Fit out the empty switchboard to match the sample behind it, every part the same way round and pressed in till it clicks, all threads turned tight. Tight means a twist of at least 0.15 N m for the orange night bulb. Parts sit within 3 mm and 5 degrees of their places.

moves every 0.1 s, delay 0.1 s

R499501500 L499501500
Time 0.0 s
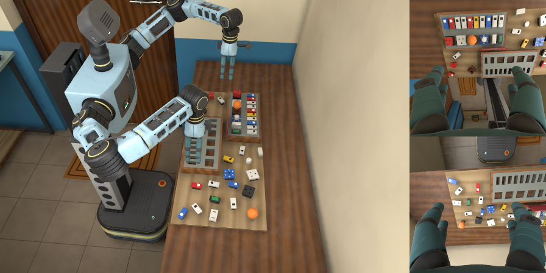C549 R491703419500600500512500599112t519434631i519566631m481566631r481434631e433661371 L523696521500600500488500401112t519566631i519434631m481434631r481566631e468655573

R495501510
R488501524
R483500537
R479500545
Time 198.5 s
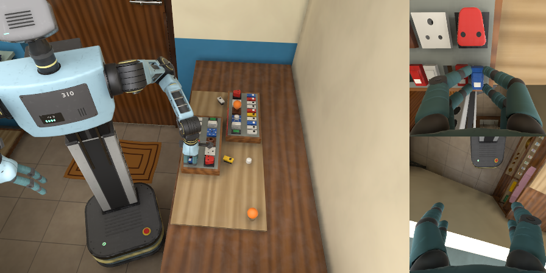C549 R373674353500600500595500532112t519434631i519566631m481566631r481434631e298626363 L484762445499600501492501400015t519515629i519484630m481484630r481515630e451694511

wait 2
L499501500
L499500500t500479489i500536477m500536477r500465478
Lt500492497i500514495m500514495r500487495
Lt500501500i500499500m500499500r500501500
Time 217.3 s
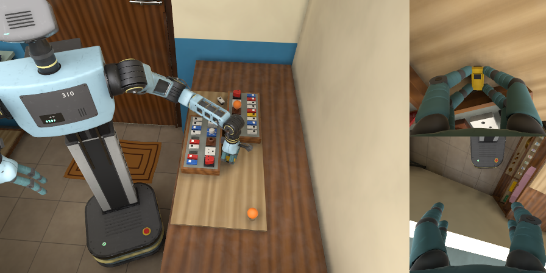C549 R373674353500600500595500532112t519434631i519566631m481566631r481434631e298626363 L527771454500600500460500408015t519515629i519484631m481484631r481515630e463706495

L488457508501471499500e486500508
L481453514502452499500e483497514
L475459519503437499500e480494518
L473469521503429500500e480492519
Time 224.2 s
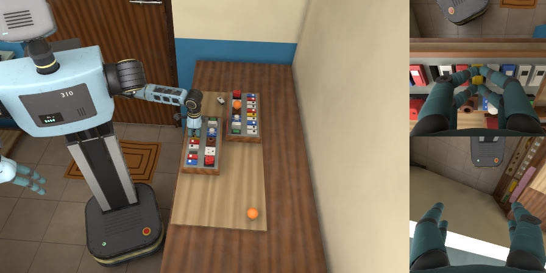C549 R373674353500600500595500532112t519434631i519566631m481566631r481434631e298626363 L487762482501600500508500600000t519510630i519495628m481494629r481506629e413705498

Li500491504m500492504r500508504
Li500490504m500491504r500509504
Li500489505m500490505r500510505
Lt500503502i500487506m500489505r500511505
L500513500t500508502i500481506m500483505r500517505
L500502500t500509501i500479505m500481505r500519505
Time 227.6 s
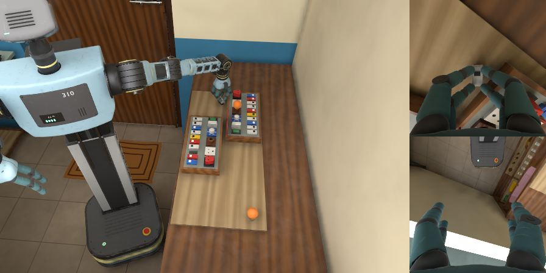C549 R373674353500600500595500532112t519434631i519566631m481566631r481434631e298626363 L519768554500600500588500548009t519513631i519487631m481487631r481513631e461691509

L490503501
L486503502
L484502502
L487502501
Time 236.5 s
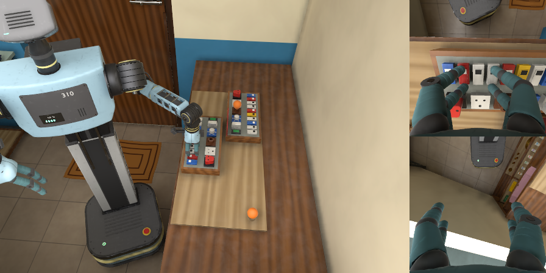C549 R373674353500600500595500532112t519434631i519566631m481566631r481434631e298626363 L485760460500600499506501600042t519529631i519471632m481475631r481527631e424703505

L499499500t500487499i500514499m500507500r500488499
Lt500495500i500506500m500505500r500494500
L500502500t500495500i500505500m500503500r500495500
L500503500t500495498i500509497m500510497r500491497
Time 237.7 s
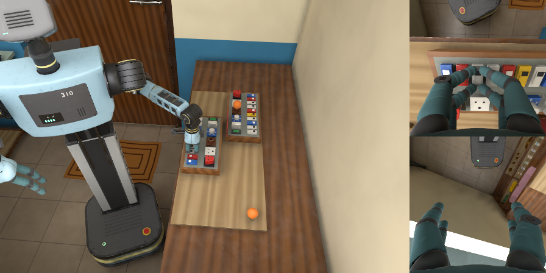C549 R373674353500600500595500532112t519434631i519566631m481566631r481434631e298626363 L485762460500600500506500600003t519510630i519491630m481491630r481509630e424703505

Lt500502502m500497502r500502502
Lr500503502
Lt500499500i500501500m500501500r500498500
Lt500496498i500508497m500507497r500492497
L499513500t500494498i500510496m500510496r500490496
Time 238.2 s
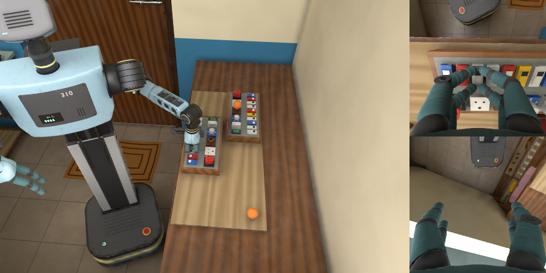C549 R373674353500600500595500532112t519434631i519566631m481566631r481434631e298626363 L485762460501600500506500600003t519510630i519491630m481491630r481509630e424703505

L500502500t500497499i500505498m500505498r500495498
L501490499t500506501i500495501m500495501r500504501
L508479493500499501500t500520502i500479502m500479502r500520502
L518471483500498500500t500521502i500478502m500478502r500522502
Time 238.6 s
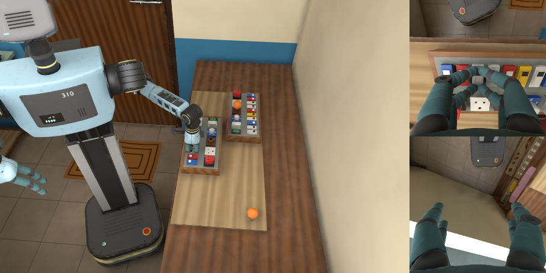C549 R373674353500600500595500532112t519434631i519566631m481566631r481434631e298626363 L486761460500600500506500600003t519510629i519491629m481491629r481509629e424704505

L533474467500497500500e558511492
L545481452500495500500t500506500r500508500e583507488
L553489440500494500500e595503479
L554494433500494500500e594499468
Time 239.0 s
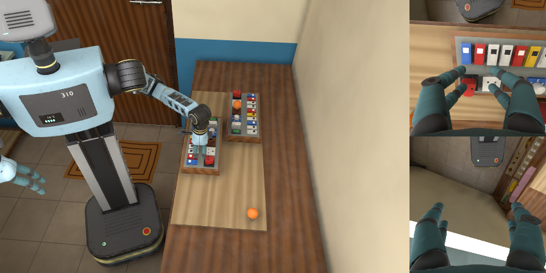C549 R373674353500600500595500532112t519434631i519566631m481566631r481434631e298626363 L496753449500600500502500600041t519529631i519472631m481471631r481529631e438707503

L552497429500493500500e583500454
L550498427500492499500
L551498427499492499500
L552498428499492499500
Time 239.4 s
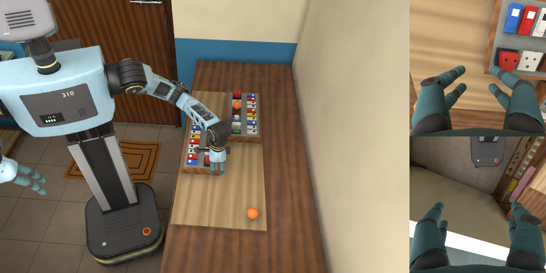C549 R373674353500600500595500532112t519434631i519566631m481566631r481434631e298626363 L515752424499600501494499600042t519529631i519471631m481471631r481529631e472707486

L554499429499493499500
L555499430499493498500
L555501430499493498500
L553503433498493498500
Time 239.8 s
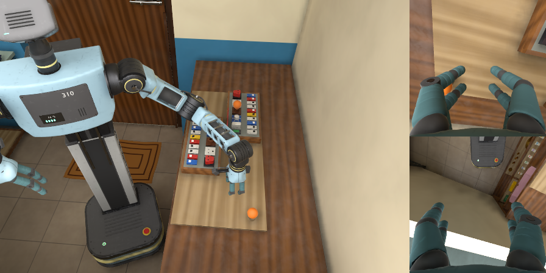C549 R374674353500600500595500532112t519434631i519566631m481566631r481434631e298626363 L530752405498600501487498599042t519529631i519471631m481471631r481529631e483705468

L544507443498494498500
L533509458
L519508474499498498500
hold
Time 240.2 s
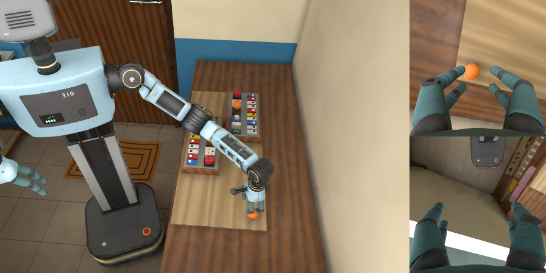C549 R374674353500600500595500532112t519434631i519566631m481566631r481434631e298626363 L545755387498600501480499598042t519529631i519471631m481471631r481529631e491696440

hold
hold
hold
hold
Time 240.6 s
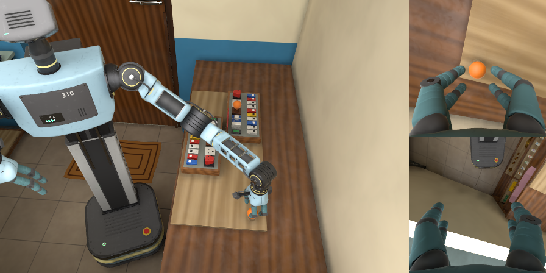C549 R373674353500600500595500532112t519434631i519566631m481566631r481434631e298626363 L546755386499600500480500598042t519529631i519471631m481471631r481529631e491695438

hold
hold
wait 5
L500517501
L501532502500500499500
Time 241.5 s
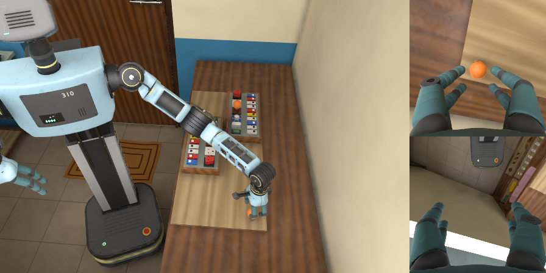C549 R373674353500600500595500532112t519434631i519566631m481566631r481434631e298626363 L546756386500600500480500598042t519529631i519471631m481471631r481529631e490695438

L500534502
L500526501
L499515501
Lt500494500i500506500m500506500r500494500
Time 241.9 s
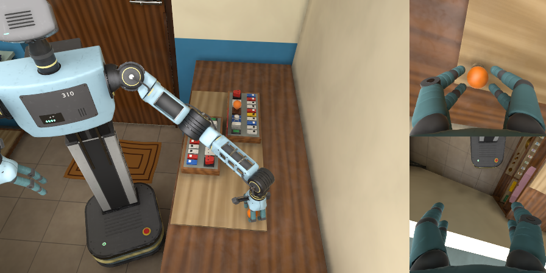C549 R374674353500600500595500532112t519434631i519566631m481566631r481434631e298626363 L546765386500600500480500598042t519529631i519471631m481471631r481529631e489695435

Lt500488500i500512500m500512500r500488500
Lt500488500i500512500m500512500r500488500
L500500500t500497499i500505499m500505499r500495499
Lt500496498i500508497m500509497r500491497
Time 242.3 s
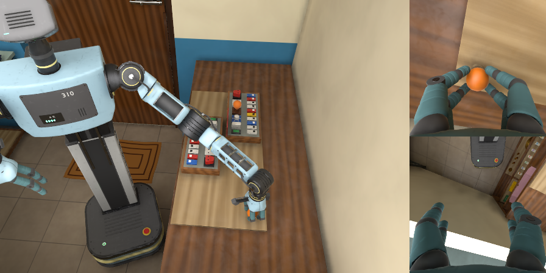C549 R373674353500600500595500532112t519434631i519566631m481566631r481434631e298626363 L546766386500600500480500598023t519519631i519480631m481479632r481520632e489695435

Lt500493497i500512495m500514495r500487495
Lm500513496
Li500510497m500510497
hold
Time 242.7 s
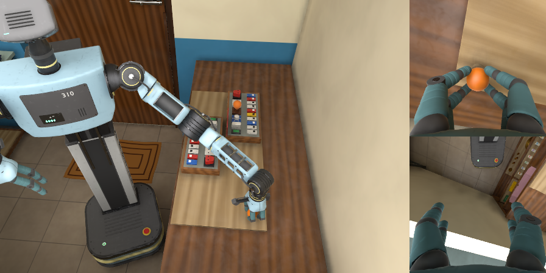C549 R373674353500600500595500532112t519434631i519566631m481566631r481434631e298626363 L546766386500600500480500598021t519518630i519482630m481482630r481519631e489695435

hold
hold
L499500501
L499499502
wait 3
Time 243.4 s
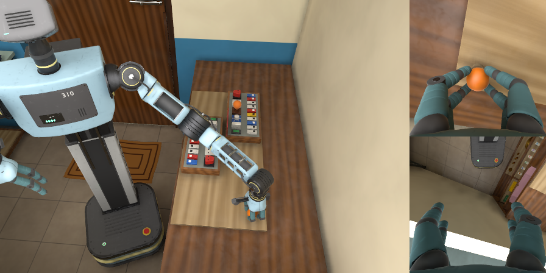C549 R373674353500600500595500532112t519434631i519566631m481566631r481434631e298626363 L546765386500600500480500598021t519518630i519482630m481482630r481519631e489695436

hold
L498485503
L496469507499499500500
L491452520499498500500
L484446536500497500500
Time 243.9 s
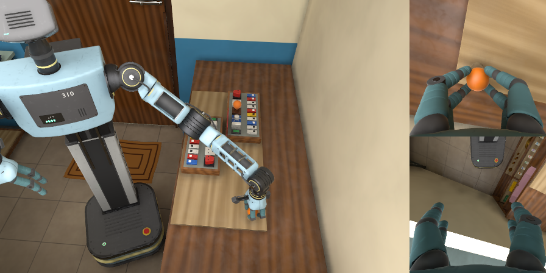C549 R374674353500600500595500532112t519434631i519566631m481566631r481434631e298626363 L545760387501600500479501598021t519518630i519482630m481482630r481519631e490697442

L476453554500495501500
L470465567501494501500
L466480575501494501500
L464489579501493501500
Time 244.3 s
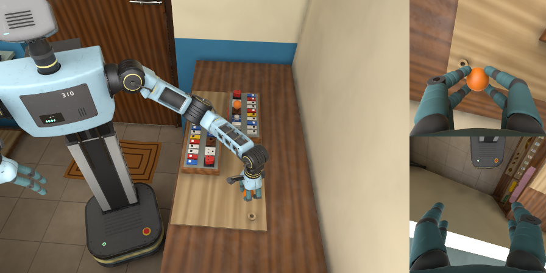C549 R374674353500600500595500532112t519434631i519566631m481566631r481434631e298626363 L538746403501600499474502597021t519518630i519482630m481482630r481519631e489699466

L464495581501493501500e462513571
L465498583501492501500
L468499585502492501500
L472500586502491500500
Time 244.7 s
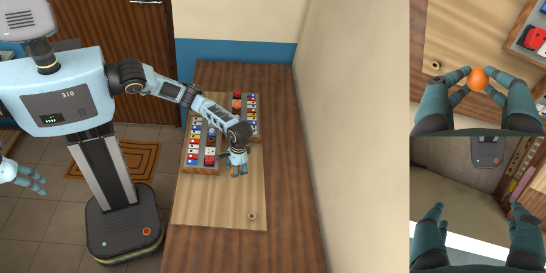C549 R373674353500600500595500532112t519434631i519566631m481566631r481434631e298626363 L528745424501600498468502595021t519518630i519482630m481482630r481519631e479702483

L473500587502491500500
L472501586502491500500
L467502585502492501500
L463505580502493501500
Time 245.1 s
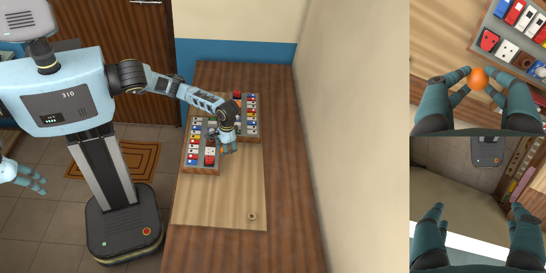C549 R373674353500600500595500532112t519434631i519566631m481566631r481434631e298626363 L519744450501600498460502592021t519518630i519482630m481482630r481519631e461704499

L465509565502494500500
L471511548502495500500
L481510529
hold
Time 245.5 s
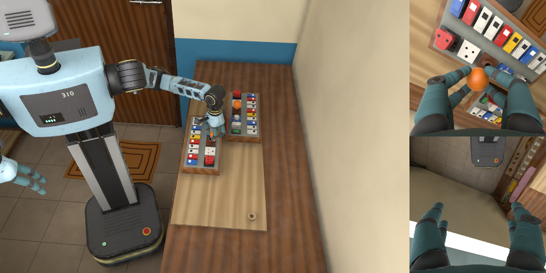C549 R373674353500600500595500532112t519434631i519566631m481566631r481434631e298626363 L508746471502600499454501589021t519518630i519482630m481482630r481519631e441701508

hold
hold
hold
hold
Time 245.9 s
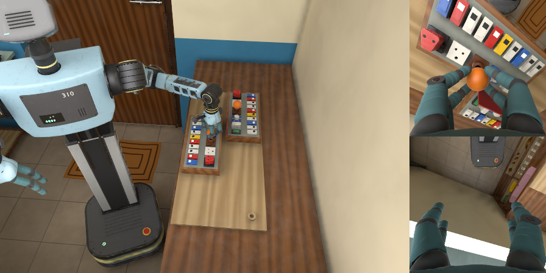C549 R373674353500600500595500532112t519434631i519566631m481566631r481434631e298626363 L505748475501600500452500588021t519518630i519482630m481482630r481519631e437700509

hold
hold
L500502500
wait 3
L500504500
L500507500499500500500
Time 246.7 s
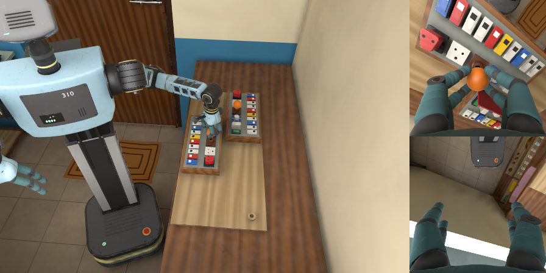C549 R373674353500600500595500532112t519434631i519566631m481566631r481434631e298626363 L505748475501600500452500588021t519518630i519482630m481482630r481519631e437700509

L500508500
L500507500
L500506500
L500506500
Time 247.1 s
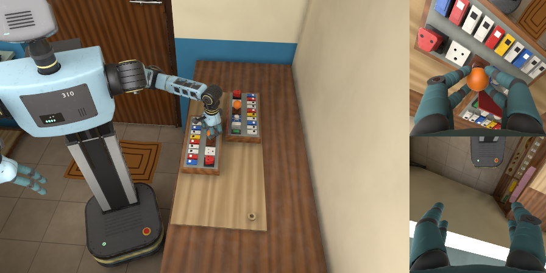C549 R373674353500600500595500532112t519434631i519566631m481566631r481434631e298626363 L506750475501600500452501588021t519518630i519482630m481482630r481519631e437701508

L500506500
L500506500
hold
hold
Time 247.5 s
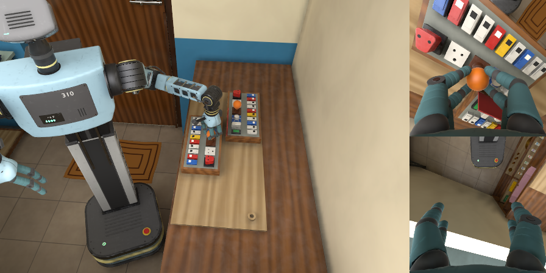C549 R373674353500600500595500532112t519434631i519566631m481566631r481434631e298626363 L505751475501600500452501588021t519518630i519482630m481482630r481519630e437701508

hold
L500504501500524501500t499491497i501515494m501515494r501483493
L500504501500549501500i501516494m501516494r501482493e505489508
L500504501500568501500i501516494m501516494r501482493e504491507
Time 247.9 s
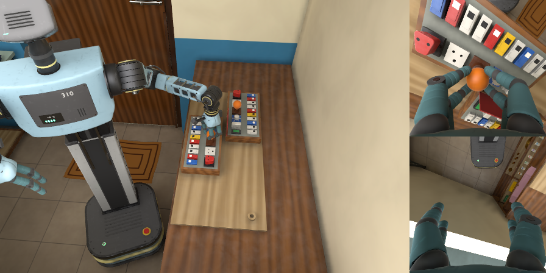C549 R373674353500600500595500532112t519434631i519566631m481566631r481434631e298626363 L505751475501600500470500595020t519518630i519482630m481482630r481518630e437699510

L500504501500577501500i501516494m501516494r501482493e502496502
L500504501500580500500e501499500
L500504500500581500500e500500500
L500504500500581500500e501499501
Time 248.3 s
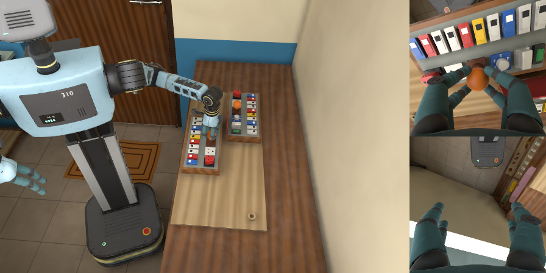C549 R373674353500600500595500532112t519434631i519566631m481566631r481434631e298626363 L505751475500600499541500591020t519518630i519482630m481482630r481518630e438698510

L500504500500581500500e501499501
L500504501500581500500e501500500
L500504501500582500500e500502499
L500504501501582500500e500502498
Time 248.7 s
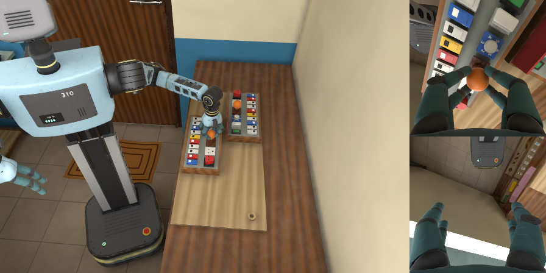C549 R373674353500600500595500532112t519434631i519566631m481566631r481434631e298626363 L505751475500600499596500527020t519518630i519482630m481482630r481518630e438698511

L500504501501582500500e501499501
L500504500500581500500e501498501
L500504501500581500500e500500500
L500504501500581500500e498502499
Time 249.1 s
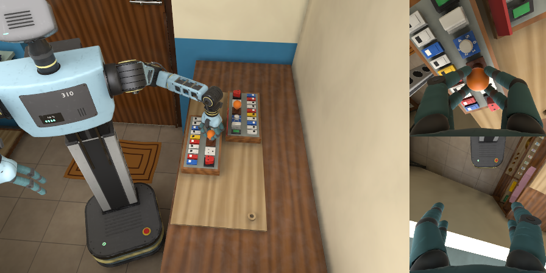C549 R373674353500600500595500532112t519434631i519566631m481566631r481434631e298626363 L505752475499600500582501443020t519518630i519482630m481482630r481518630e439698511

L500504501500582500500e498503498
L500504500500582500500e498502499
L500504500500582500500e498501499
L500504500500581500500e498501500
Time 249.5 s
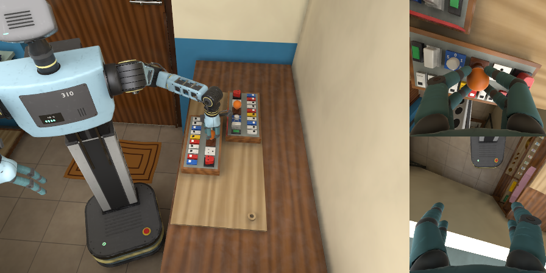C549 R373674353500600500595500532112t519434631i519566631m481566631r481434631e298626363 L505752475500600501498501400020t519518630i519482630m481482630r481518630e438698510

L500504501500581500500e498500500
L500504501499581500500e498500501
L500504501499581500500e498500500
L500504501499582500500e501495503
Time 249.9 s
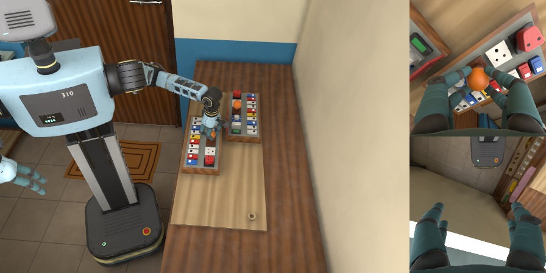C549 R373674353500600500595500532112t519434631i519566631m481566631r481434631e298626363 L505752475500600501429501429020t519518630i519482630m481482630r481518630e438698510

L500504500500578500500e500497502
L500504500500557500500e500499501
L500504500500534500500e499501499
hold
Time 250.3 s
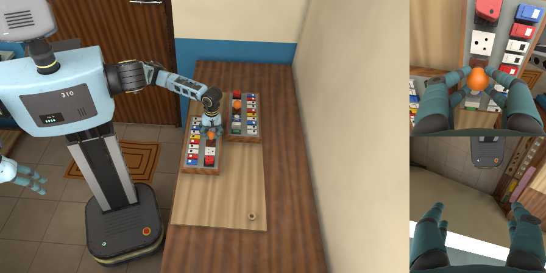C549 R373674353500600500595500532112t519434631i519566631m481566631r481434631e298626363 L505752475501600500400501497020t519518630i519482630m481482630r481518630e438697511

hold
hold
hold
L500503501t500493498i501512496m501512496r501487495
Lt500498500i500504499m500504499r500495499
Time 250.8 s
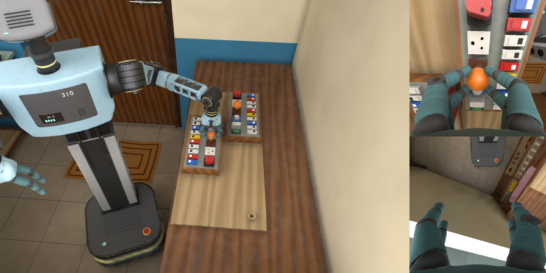C549 R373674353500600500595500532112t519434631i519566631m481566631r481434631e298626363 L505752475501600500400501506020t519518630i519482630m481482630r481518630e438697511

L500502501t500501500i500499500m500499500r500501500
L500501500500496500500t500503500i500497500m500497500r500503500
L500501500500475500500t500505500i500496500m500495500r500504500
L500501500500452500500m500496500e493521484
L500501500500433500500i500497500r500503500
L499501500500424500500
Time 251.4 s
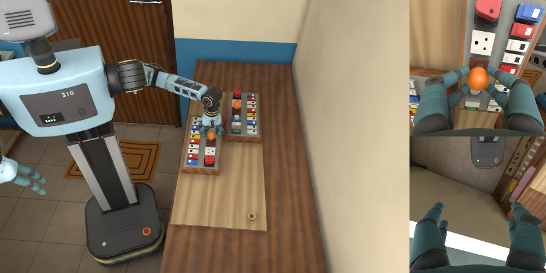C549 R373674353500600500595500532112t519434631i519566631m481566631r481434631e298626363 L506752475501600500401501485029t519523630i519478630m481478630r481522630e437700509

L499501500500420500500m500499500e495516485
L499501500500419500500t500501500i500499500m500498500r500501500e498507493
L499501501500419500500i500498500r500502500e500502498
L500501501500419500500t499502501m500498501e500502498
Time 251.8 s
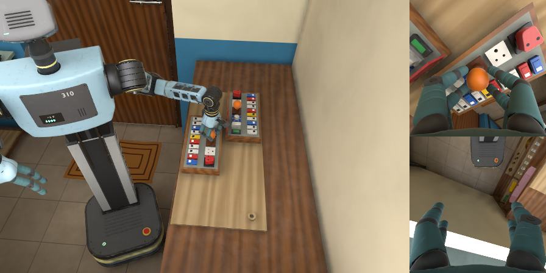C549 R373674353500600500595500532112t519434631i519566631m481566631r481434631e298626363 L505752474500600500455500411032t519524630i519476630m481476630r481524630e435706503

L500501501500419500500i500498501e501499500
L500501500500419500500e501499501
L500501500500419500500e501500500
L499501500500419500500r500500501e501501499
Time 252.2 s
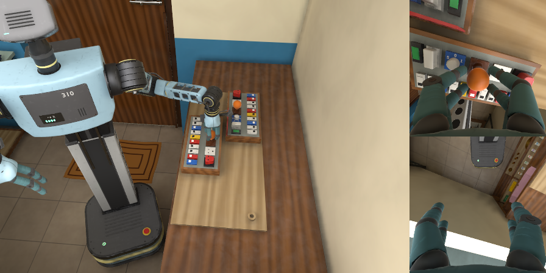C549 R373674353500600500595500532112t519434631i519566631m481566631r481434631e298626363 L506752475500600500530500404036t518526631i519474631m481474631r481526631e435706503

L499501500500418500500e500501498
L499501500500418500500e501501499
L500501500500419500500e501500499
L500501500500419501500e502499501
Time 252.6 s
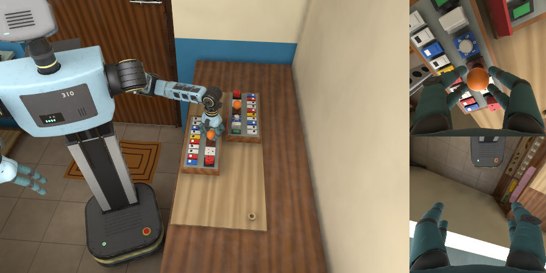C549 R373674353500600500595500532112t519434631i519566631m481566631r481434631e298626363 L505752475500600500593500463036t518526631i519474631m481474631r481526631e435707503

L500501501500419501500e501498502
L500501501500419500500e501499501
L500501501500419500500e500500500
L500500500500419500500t500495500i500506500m500505500r500494500e499502498
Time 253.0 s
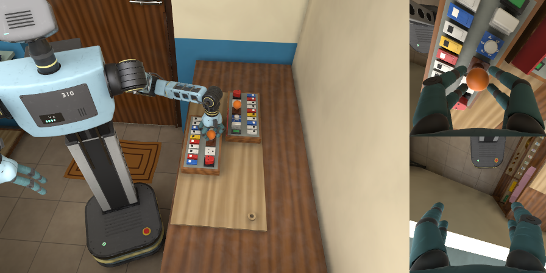C549 R373674353500600500595500532112t519434631i519566631m481566631r481434631e298626363 L506752475500600500582500557036t518526631i519474631m481474631r481526631e435706503

L499500500500418500500e499502497
L499501500500422500500t500495500i500506500m500505500r500494500e499501498
L500502500500443500500t500497499i500504499m500504499r500496499
L500502500500467500500t500493498i500511497m500511497r500489497
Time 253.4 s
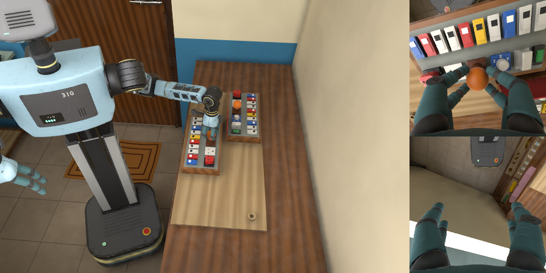C549 R373674353500600500595500532112t519434631i519566631m481566631r481434631e298626363 L505752475500600500519500598027t518521631i519479631m481478631r481521631e435707503

Lt500489496i500517493m500518493r500483493
Lt500488496i500519493m500519493r500481493
Lm500517494r500482493
Li500517493m500516494r500483493
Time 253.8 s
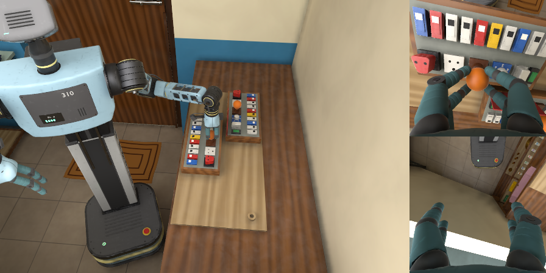C549 R373674353500600500595500532112t519434631i519566631m481566631r481434631e298626363 L505752475500600500491500600021t518519630i519481630m481482630r481518631e435707502

Lt500490497i500516494
Lt500491497m500515494
L500501500500504500500i500515494r500484494
L500503500500525500500m500514495
L500504501500549500500r500485494
L500504501499568500500
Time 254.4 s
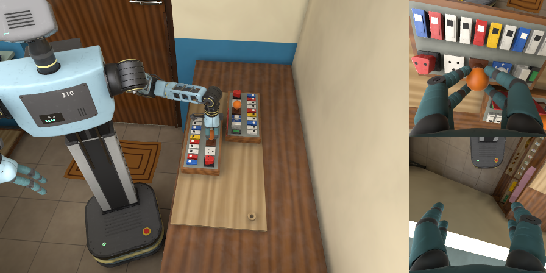C549 R373674353500600500595500532112t519434631i519566631m481566631r481434631e298626363 L505752475500600500497500600021t519518630i519482630m481482630r481518631e435707503

L500504501499577501500e509476521
L500504501500580501500e507483514
L500504500500581500500i500517494m500515494r500483493e504491507
L499504500500582500500e501496504
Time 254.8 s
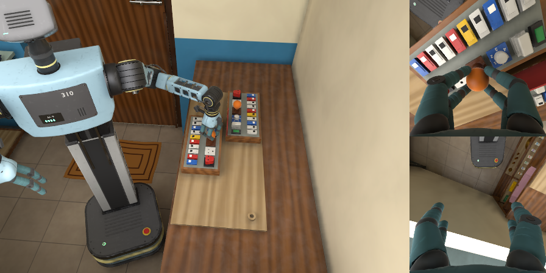C549 R373674353500600500595500532112t519434631i519566631m481566631r481434631e298626363 L506752475500600500567500574021t519518630i519481630m481482630r481518630e438699510

L499504501500583500500t500491497i500518493m500516494e500499501
L500504501500583500500e499501500
L500504501500583500500r500482493e499502499
L500504501500582500500e498502498
